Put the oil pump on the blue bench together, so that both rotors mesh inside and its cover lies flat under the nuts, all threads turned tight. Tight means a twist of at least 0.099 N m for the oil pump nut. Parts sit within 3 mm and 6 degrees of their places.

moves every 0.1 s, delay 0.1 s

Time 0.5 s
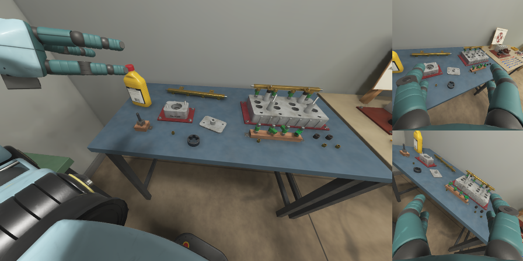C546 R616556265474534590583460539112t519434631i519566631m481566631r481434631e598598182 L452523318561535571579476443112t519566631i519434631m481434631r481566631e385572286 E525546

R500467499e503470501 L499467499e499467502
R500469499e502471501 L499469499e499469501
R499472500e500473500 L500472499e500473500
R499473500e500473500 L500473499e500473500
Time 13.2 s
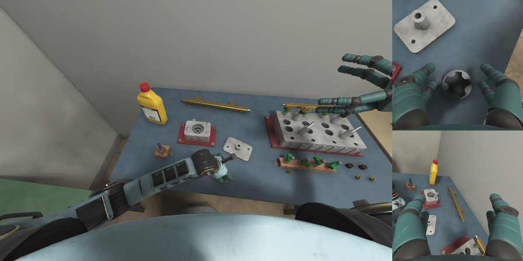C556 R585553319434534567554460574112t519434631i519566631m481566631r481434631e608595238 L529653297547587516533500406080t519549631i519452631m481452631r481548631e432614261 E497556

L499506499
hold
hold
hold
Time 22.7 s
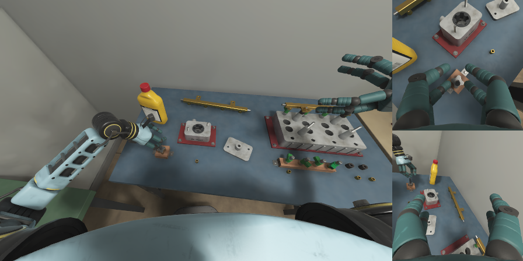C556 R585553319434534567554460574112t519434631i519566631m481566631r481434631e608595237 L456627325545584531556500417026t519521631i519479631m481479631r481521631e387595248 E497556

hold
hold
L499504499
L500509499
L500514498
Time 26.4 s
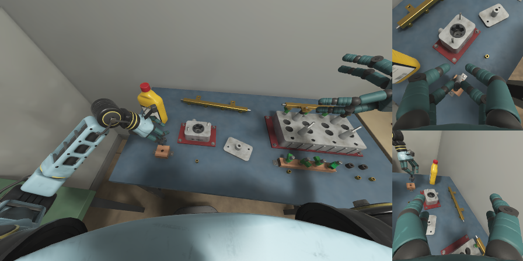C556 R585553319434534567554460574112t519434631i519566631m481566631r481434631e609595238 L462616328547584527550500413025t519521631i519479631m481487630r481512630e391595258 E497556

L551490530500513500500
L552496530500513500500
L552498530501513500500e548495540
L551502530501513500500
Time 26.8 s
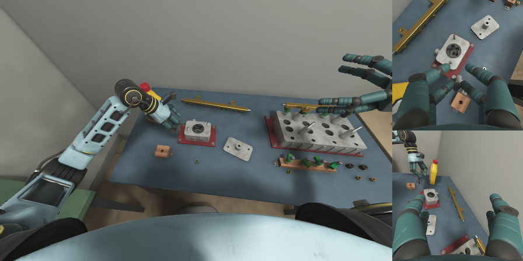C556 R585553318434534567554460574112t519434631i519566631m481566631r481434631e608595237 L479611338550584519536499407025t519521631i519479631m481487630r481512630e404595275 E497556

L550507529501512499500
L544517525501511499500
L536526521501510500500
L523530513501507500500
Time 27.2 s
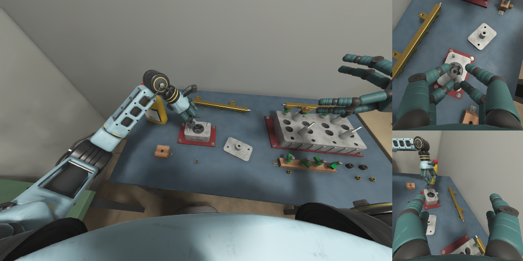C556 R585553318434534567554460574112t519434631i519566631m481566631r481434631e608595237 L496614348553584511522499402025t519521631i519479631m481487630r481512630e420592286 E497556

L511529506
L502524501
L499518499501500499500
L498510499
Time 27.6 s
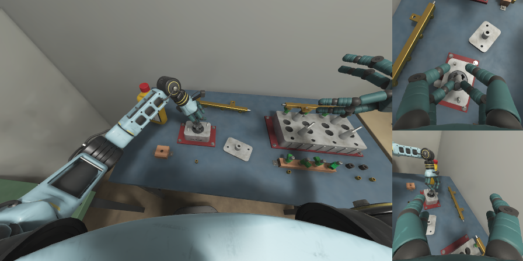C556 R585553318434534567554460574112t519434631i519566631m481566631r481434631e608595237 L503623351553584508515499401025t519521631i519479631m481487630r481512630e427592288 E497556

L499505498
hold
L499500499
hold
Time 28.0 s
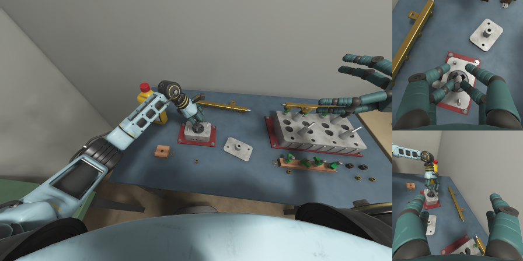C556 R585553318434534567554460574112t519434631i519566631m481566631r481434631e608595237 L503626351554584508515500401025t519521631i519479631m481487630r481512630e427593287 E497556

hold
L498500499
L499501499
L499503499
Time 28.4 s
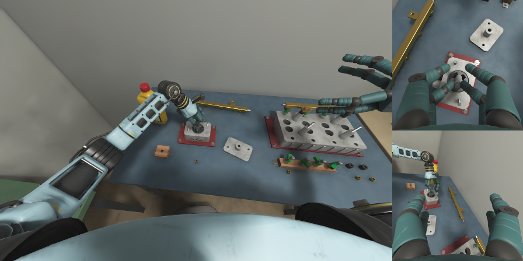C556 R585553318434534567554460574112t519434631i519566631m481566631r481434631e608595237 L503626352554584508515500401025t519521631i519479631m481487630r481512630e427593287 E497556

L499503498
L499503498
L499503498
L499503499
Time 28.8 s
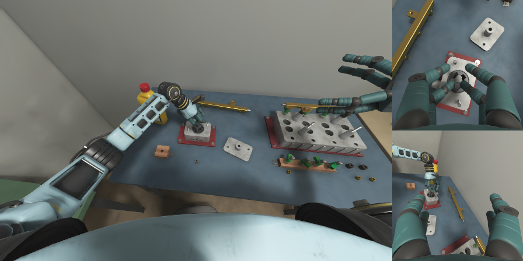C556 R585553318434534567554460574112t519434631i519566631m481566631r481434631e608595237 L503628352554584508515500401025t519521631i519479631m481487630r481512630e427593287 E497556

L499502499
L499501499
hold
hold
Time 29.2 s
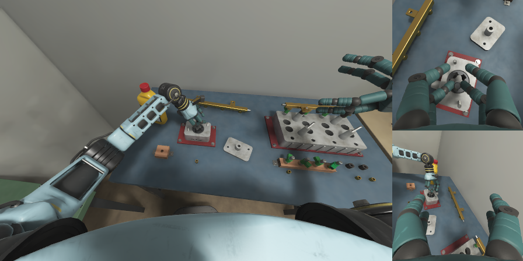C556 R585553318434534567554460574112t519434631i519566631m481566631r481434631e608595237 L503629352554584508515500401025t519521631i519479631m481487630r481512630e427593287 E497556

hold
L498500498
L498502498
L498504498
L499505499
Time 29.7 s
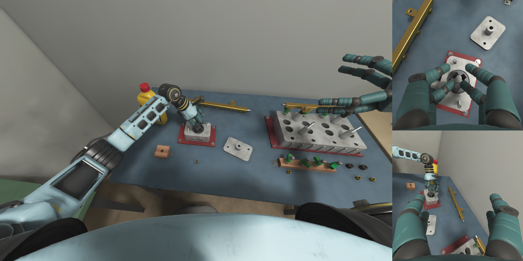C556 R585553318434534567554460574112t519434631i519566631m481566631r481434631e608595237 L503630352554584508515500401025t519521631i519479631m481487630r481512630e427593286 E497556

L499506499
L499506499
L498506498e504504498
L498504498
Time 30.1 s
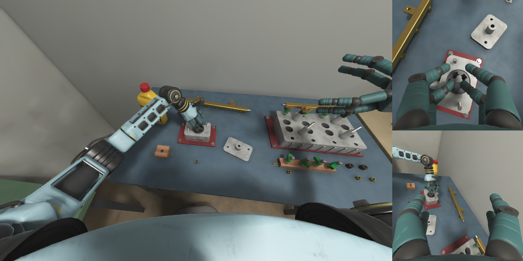C556 R585553318434534567554460574112t519434631i519566631m481566631r481434631e608595237 L503632352554584508515500401025t519521631i519479631m481487630r481512630e427594286 E497556

L499502498
hold
hold
hold
L499500499m500508497r500493497
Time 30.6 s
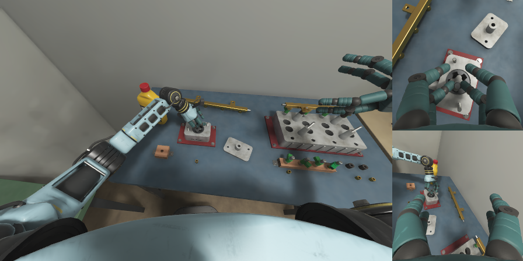C556 R585553318434534567554460574112t519434631i519566631m481566631r481434631e608595237 L503633352554584508515500401025t519521631i519479631m481487630r481512630e428595285 E497556

Lm500503499r500498499
Lt500501500i500499500m500499500r500501500
Lm500497500r500502500
Lm500498500
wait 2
R499504500t500512500i500488500m500488500r500512500 L498494498
R500511501499500499500 L498488498
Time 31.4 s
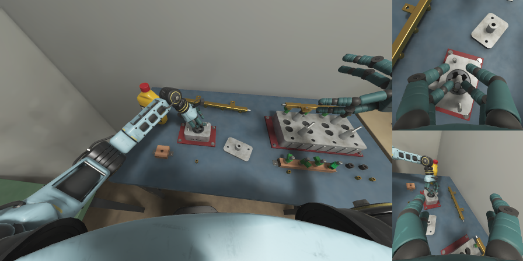C556 R585553318434534567554460574112t519435631i519565631m481565631r481435631e608595237 L503633352554584508515500401027t519522631i519478631m481485630r481515630e428595285 E497556

R501523505498501499500t500511500i500489500m500489500r500511500 L498480499500499500500i500501500m500495500r500505500
R502534509497502498500t500510499i500490499m500490499r500510499 L496474498500498500500
R502545513495503498500t500511500i500490500m500490500r500510500 L487469495500495501500t500499500m500495501r500505501
R500552515493504497500t500511500i500489500m500489500r500511500 L475467491500491502500
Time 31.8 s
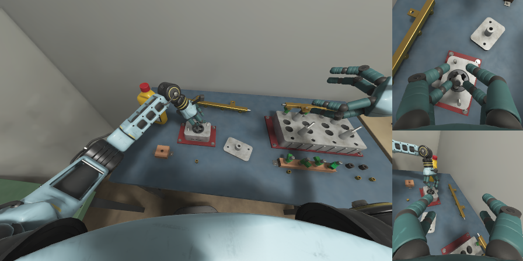C556 R586562321435537567555461574084t519451631i519551631m481551631r481449631e606597235 L502627351553584509517500401027t519522631i519479631m481481631r481519630e427594286 E497556

R497556516492504496500t500512500i500489500m500489500r500511500 L460473488499487502500
R493557516492505496500t500511500i500489500m500489500r500511500 L449481484499484502500m500499500r500501500e463506481
R490558515491505495500t500510500i500489500m500489500r500511500 L442491482498482502500
R488558515490505495500t500505500i500496500m500496500r500504500 L439496481499482503500
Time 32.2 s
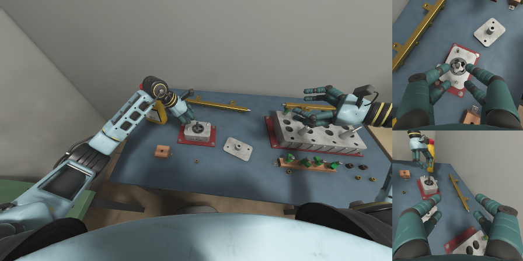C556 R585581327440545566557466575057t519465631i519538631m481538631r481462631e602601231 L489618348549585517532500405026t519521631i519479631m481479631r481521631e417594283 E497556

R486557514489506495500t500503500i500495500m500495500r500505500 L439499482498482503500
R484557513489506495500t500504499i500494499m500494499r500506499 L440501482498482503500
R481557511488507495500t500512497i500482496m500482496r500518496 L444502483498483503500e466499469
R477556509488507495500t500504499i500494499m500494499r500506499 L450503485498485502500
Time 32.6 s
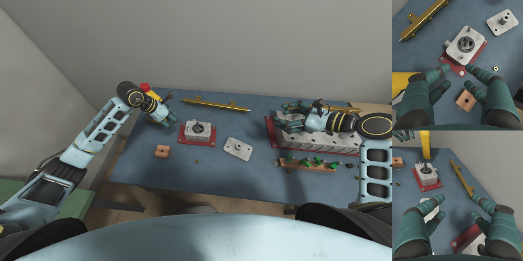C556 R581601332447556563560472575044t519471631i519531631m481531631r481469631e600603229 L469618343542587526551500414025t519521631i519479631m481479631r481521631e402595273 E497556

R473555506486507495500t500496501i500502501m500502501r500498501 L463504488498488502500
R470554503485508495500 L475505492499492501500
R467550499484509494500 L487503495
R464546495482509494500i500503500m500503500r500497500
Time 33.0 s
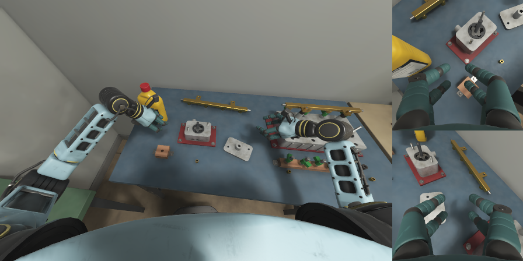C556 R572621335455569557565481574043t519470631i519529631m481529631r481471631e599604230 L457619339537588530562500422025t519521631i519479631m481479631r481521631e394594265 E497556

R462539491481510494500
R461534488481510494500 L499500499
R464531489482509495500
R469529491484508496500
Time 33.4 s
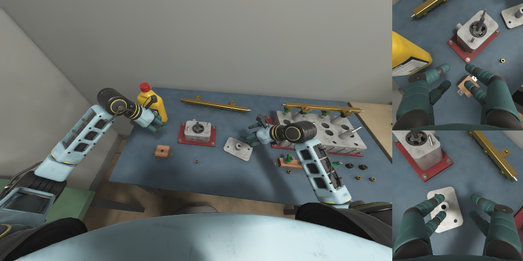C556 R560635332466583545572492568045t519469631i519531631m481531631r481469631e596606234 L456619339537588530563500422025t519521631i519479631m481479631r481521631e393594263 E497556

R478524494487506497500
R485517496491504498500
R493509498495502499500
hold
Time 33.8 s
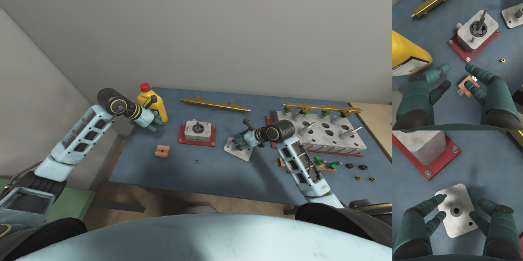C556 R552643330472590535577499564045t519469631i519531631m481531631r481469631e593609240 L456619339537588530563500422025t519521631i519479631m481479631r481521631e393594263 E497556

hold
hold
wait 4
R500500498
hold
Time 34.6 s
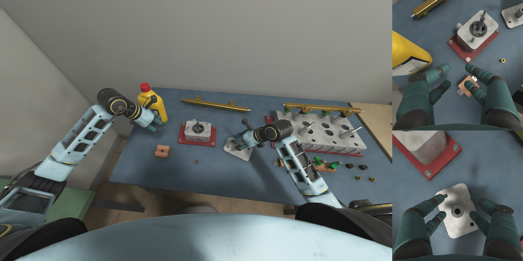C556 R552644330472590534577500564045t519469631i519531631m481531631r481469631e592609241 L456619339537588530563500422025t519521631i519479631m481479631r481521631e393594263 E497556

hold
R500499499
hold
R500500499
R500503499
R500508499
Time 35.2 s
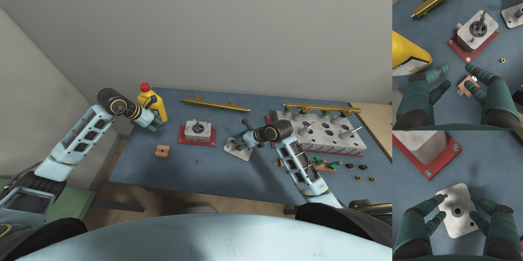C556 R552644330472590534577500564045t519469631i519531631m481531631r481469631e592609240 L456619339537588530563500422025t519521631i519479631m481479631r481521631e393594263 E497556

R500512499
R500515499500501500500
R500516499
R500515499
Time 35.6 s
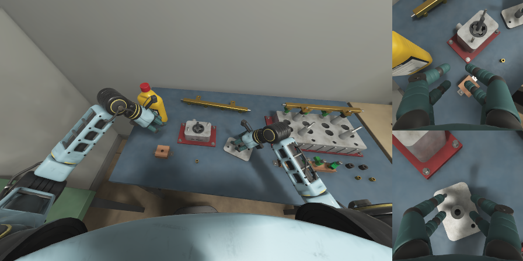C556 R552648330472590534577500563045t519469631i519531631m481531631r481469631e591610240 L456619339537588530563500422025t519521631i519479631m481479631r481521631e393594263 E497556

R500513499
R500510499
R500506499
hold
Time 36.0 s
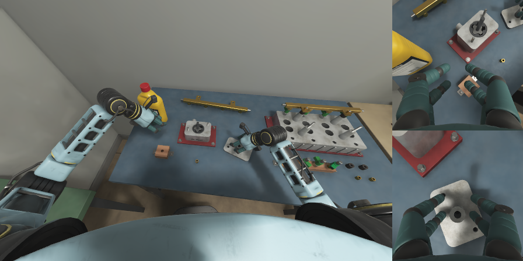C556 R552652330473590534578500563045t519469631i519531631m481531631r481469631e590610239 L456619339537588530563500422025t519521631i519479631m481479631r481521631e393594263 E497556

hold
R500500499
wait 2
Rm500488501r500512501
Rm500489501r500511501
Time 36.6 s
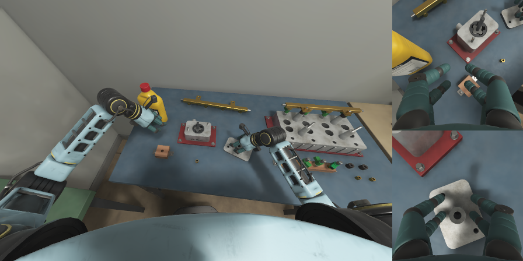C556 R552653330473590534578500563045t519469631i519531631m481531631r481469631e590611239 L456619339537588530563500422025t519521631i519479631m481479631r481521631e393594263 E497556

Rm500488501r500512501
Rm500489499r500511499
Rm500486498r500514498
Rm500485497r500514497
Rr500514497
hold
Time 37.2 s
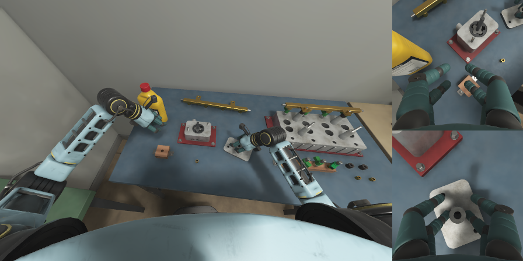C556 R552653330473590534578500563045t519469631i519531631m481521633r481479633e590611239 L456619339537588530563500422025t519521631i519479631m481479631r481521631e393594264 E497556

hold
R500495499
R500489499
R500479499500499501500
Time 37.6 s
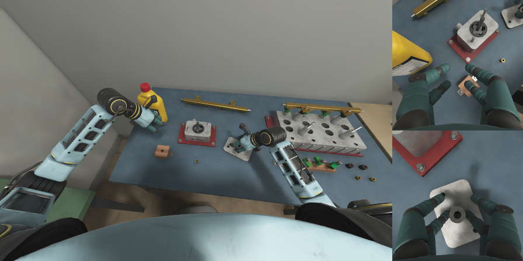C556 R552653330473590534578500563045t519469631i519531631m481520634r481479634e590611239 L456619339537588530563500422025t519521631i519479631m481479631r481521631e393594263 E497556

R499469499500498501500
R497456500500496500500
R493446501500495500500
R486441504500494500500
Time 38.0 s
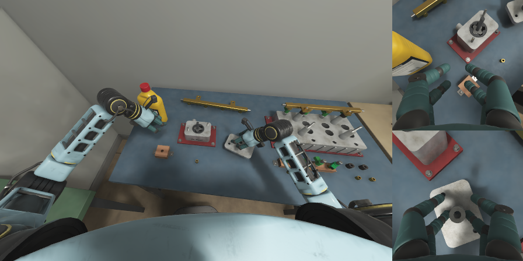C556 R551642330471590533576500565045t519469631i519531631m481520634r481479634e592610241 L456619339537588530563500422025t519521631i519479631m481479631r481521631e393594263 E497556

R479442507500494500500
R468450512500492500500
R457461517500491500500
R448476520500490500500
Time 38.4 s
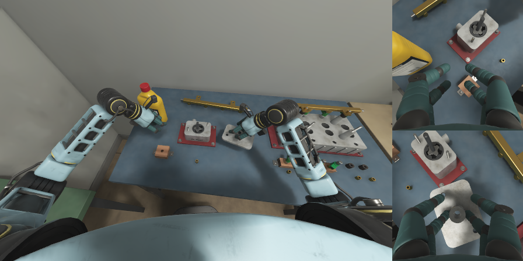C556 R544623334469590531571500571045t519469631i519531631m481520634r481479634e591608253 L456619339537588530563500422025t519521631i519479631m481479631r481521631e393594263 E497556

R443487522500490500500
R441494523501489500500
R440497523501489500500
R440499523501489501500
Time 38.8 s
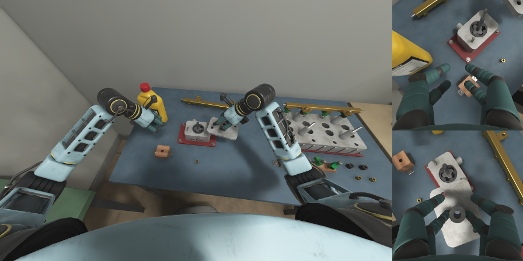C556 R525619342466590527562500579045t519469631i519531631m481520634r481479634e582607269 L456619339537588530563500422025t519521631i519479631m481479631r481521631e393594263 E497556

R441499522501489501500
R445500521501490501500
R451501518501491501500
R465505512500493500500
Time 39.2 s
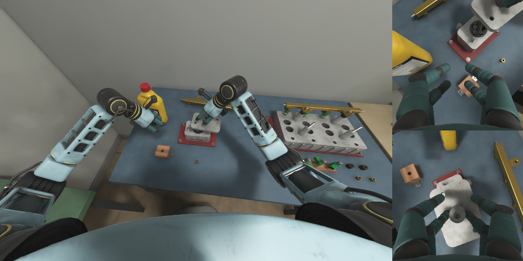C556 R505619350463590522551500586046t519469631i519531631m481520634r481479634e569604281 L456619339537588530563500422025t519521631i519479631m481479631r481521631e393594263 E497556

R479507507
hold
R498502500501500501500
R501500499501500501500
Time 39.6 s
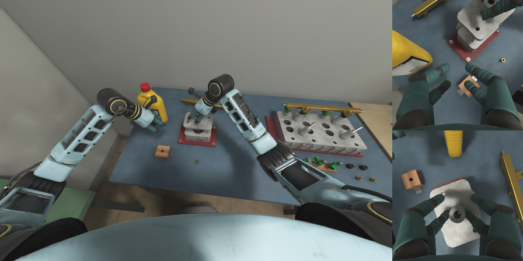C556 R498621352462590520547500588046t519469631i519531631m481520634r481479634e562601285 L456619339537588530563500422025t519521631i519479631m481479631r481521631e394594263 E497556

hold
hold
hold
R501500498500499500500
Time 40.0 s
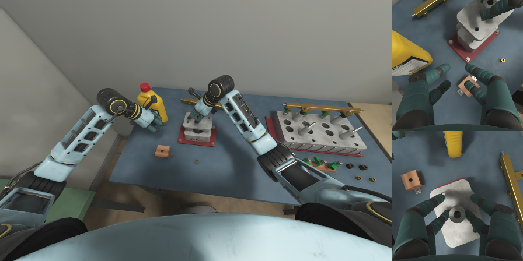C556 R498622353461590521547500588046t519469631i519531631m481520634r481479634e562601285 L456619339537588530563500422025t519521631i519479631m481479631r481521631e393594263 E497556

R501501497
R501502497500498500500
R501503497
R501504498
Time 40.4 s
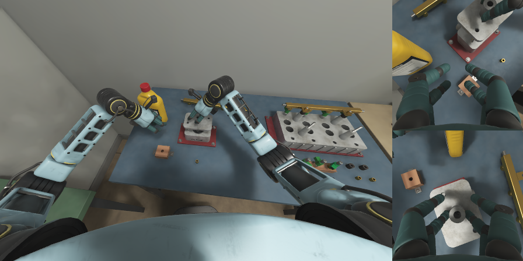C556 R498622352461590520546500589046t519469631i519531631m481520634r481479634e562602284 L456619339537588530563500422025t519521631i519479631m481479631r481521631e393594263 E497556

R501504498
R501505499
R501507499
R501510498
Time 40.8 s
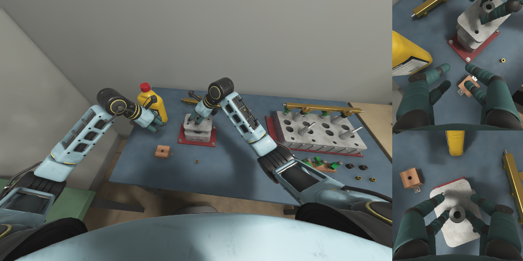C556 R498624352461590520545500589046t519469631i519531631m481520634r481479634e562602284 L456619339537588530563500422025t519521631i519479631m481479631r481521631e393594263 E497556

R501511498
R501512498
R501511499
R500512499
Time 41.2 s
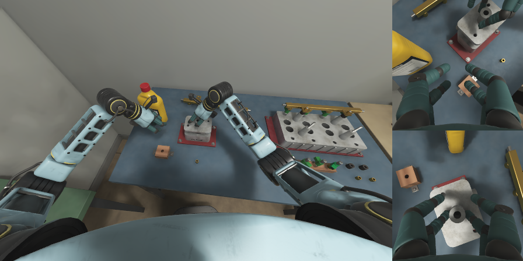C556 R498629352461590520545500589046t519469631i519531631m481520634r481479634e562603283 L456619339537588530563500422025t519521631i519479631m481479631r481521631e393594263 E497556

R500512499
R500512498
R501512498
R501510498
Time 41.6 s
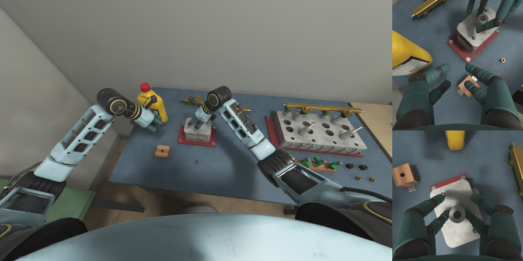C556 R497633352461590520545500589046t519469631i519531631m481520634r481479634e562604281 L456619339537588530563500422025t519521631i519479631m481479631r481521631e393594263 E497556

R501509499
hold
hold
hold
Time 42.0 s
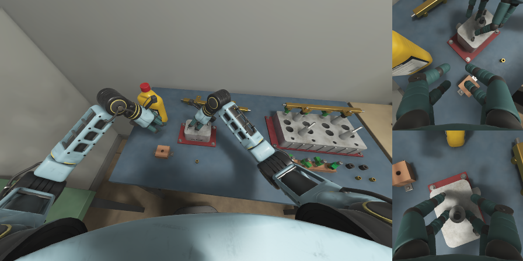C556 R498636352461590520545500589046t519469631i519531631m481520634r481479634e562605280 L456619339537588530563500422025t519521631i519479631m481479631r481521631e393594263 E497556

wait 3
R501499498
hold
hold
Rm500493498r500507498
Rm500499500r500499500
Rt500498500i500502500m500502500r500498500
Rt500499500i500501500m500502500r500498500
Rt500503500i500497500
Rt500504500i500496500
hold
Rm500502499r500497499
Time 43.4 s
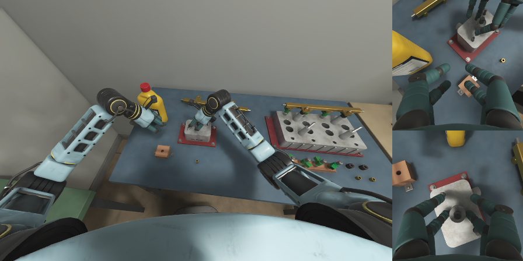C556 R498636352461590520545500589043t519471631i519530631m481523634r481476634e563605280 L456619339537588530563500422025t519521631i519479631m481479631r481521631e393594263 E497556

Rm500508498r500493498
Rm500506498r500495498
Rm500503498r500498498
hold
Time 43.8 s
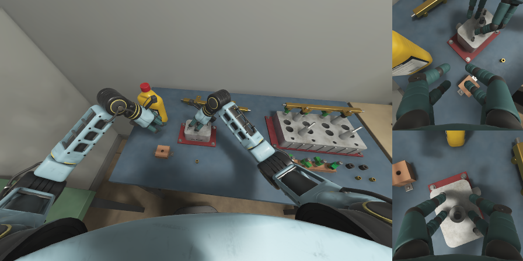C556 R498636352461590520545500589040t519472631i519528631m481529632r481471632e563605280 L456619339537588530563500422025t519521631i519479631m481479631r481521631e393594263 E497556

Rr500501499
R501494499
R502488498
R508481495499502500500
R516478490499505499500
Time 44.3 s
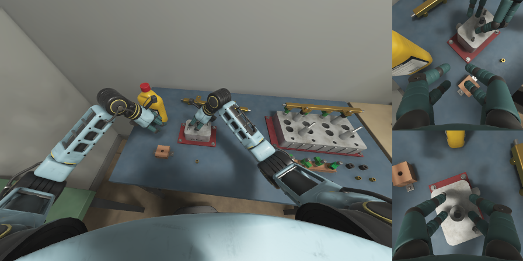C556 R498634352461590520545500589040t519472631i519528631m481528631r481472631e563605281 L456619339537588530563500422025t519521631i519479631m481479631r481521631e393594263 E497556

R530481482498510497500
R544487475498515496500
R553493469497517495500
R556497467496519495500
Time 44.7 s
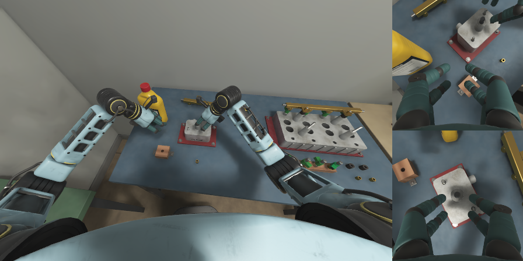C556 R508628346466591523556500583040t519472631i519528631m481528631r481472631e568606278 L456619339537588530563500422025t519521631i519479631m481479631r481521631e394594263 E497556

R557499467495519495500e534505472
R556499468495519495500
R556499468494519495500
R556499468494519495500
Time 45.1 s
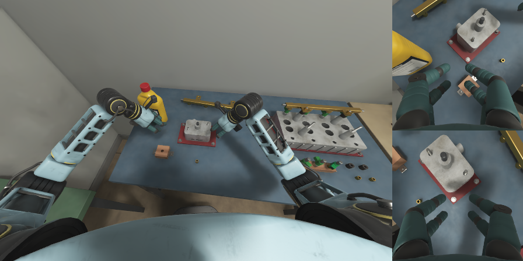C556 R527628335476594525573501569040t519472631i519528631m481528631r481472631e580609267 L456619339537588530563500422025t519521631i519479631m481479631r481521631e393594263 E497556

R556499468494519495500
R556499468494519495500e539486470
R556499468494519496500e549475471
R556499469494519496500e553466470
